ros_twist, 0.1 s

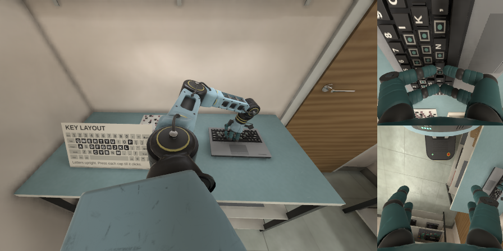R 285 -6 1236, 0 0 -100, 0 100 0, 112, tips 19 -66 131, 19 66 131, -19 66 131, -19 -66 131. L 403 519 824, -26 7 -96, -26 -96 0, 8, tips 19 11 109, 19 -13 109, -19 -9 108, -19 8 108. Base. Head 77 42. Camera 71 83 1375, 16 72 -68, 98 -22 0

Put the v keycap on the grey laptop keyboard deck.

right_twist: {linear: {x: 0.000, y: 0.000, z: 0.000}, angular: {x: 0.00, y: 0.00, z: 0.00}}
right_gripper: {position: 0.112}
right_thumb: {thumb_x: 0.000, thumb_y: 0.000, thumb_z: 0.000}
right_index: {index_x: 0.000, index_y: 0.000, index_z: 0.000}
right_middle: {middle_x: 0.000, middle_y: 0.000, middle_z: 0.000}
right_ring: {ring_x: 0.000, ring_y: 0.000, ring_z: 0.000}
left_twist: {linear: {x: -0.004, y: 0.003, z: 0.002}, angular: {x: 0.00, y: 0.00, z: 0.00}}
left_gripper: {position: 0.013}
left_thumb: {thumb_x: 0.000, thumb_y: 0.000, thumb_z: 0.000}
left_index: {index_x: 0.000, index_y: 0.012, index_z: -0.001}
left_middle: {middle_x: 0.000, middle_y: 0.000, middle_z: 0.000}
left_ring: {ring_x: 0.000, ring_y: 0.000, ring_z: 0.000}
cmd_vel: {linear: {x: 0.000, y: 0.000}, angular: {z: 0.00}}
head: {pan: 0.00, tilt: 0.00}
